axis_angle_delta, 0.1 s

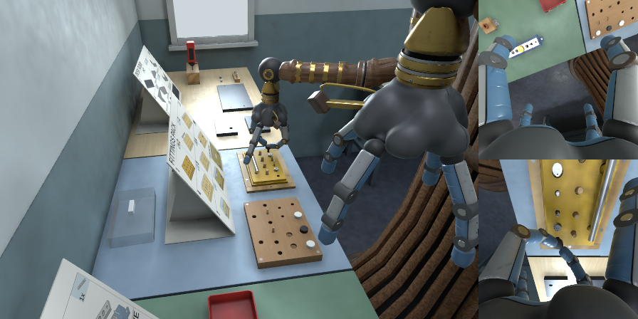R 403 -427 50, 0 0 -100, 60 -80 0, 14, tips 0 -17 163, 138 0 165, 0 17 164, -133 0 167. L 491 239 362, 0 0 -100, 26 -97 0, 195, tips 0 110 179, 110 0 179, 0 -110 179, -110 0 179. Base. Camera 785 516 672, -23 -80 -56, -96 28 -2

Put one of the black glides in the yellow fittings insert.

right position: 0.0 0.0 -0.6; rotation: -0.29 -0.96 0.01 0.1; gripper: 0.0; thumb: 0.0 0.2 -0.2; index: 0.0 0.0 0.1; middle: 0.0 -0.4 -0.3; ring: 0.0 0.0 0.0
base: 0.0 0.0 0.0
